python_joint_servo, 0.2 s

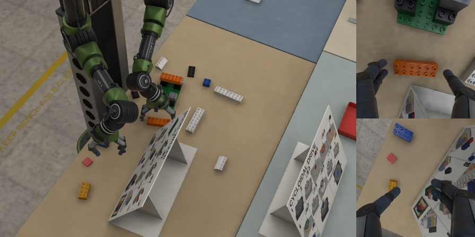R joints 24 -17 105 -38 -101 -74, 278 -383 163, 0 0 -100, 68 74 0, 63, tips 0 -40 145, 12 40 146, -12 40 146. L joints -69 5 60 -42 -75 -70, 278 -89 34, 0 0 -100, 89 45 0, 116, tips 0 67 145, 12 -66 147, -12 -66 147. Torso joints 822. Base. Camera 941 -926 1536, -32 48 -82, 81 58 2
right.servo_j([0.416, -0.292, 1.832, -0.671, -1.756, -1.298])
right.gripper.move(0.063)
right.move_thumb(0.000, -0.040, 0.145)
right.move_index(0.012, 0.040, 0.146)
right.move_middle(-0.012, 0.040, 0.146)
left.servo_j([-1.198, 0.089, 1.052, -0.728, -1.304, -1.214])
left.gripper.move(0.116)
left.move_thumb(0.000, 0.067, 0.145)
left.move_index(0.012, -0.066, 0.147)
left.move_middle(-0.012, -0.066, 0.147)
torso.move(0.822)
base.move(0.000, 0.000, 0.000)

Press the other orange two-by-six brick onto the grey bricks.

left.servo_j([-1.198, 0.113, 0.979, -0.738, -1.267, -1.179])
left.move_thumb(0.000, 0.068, 0.146)
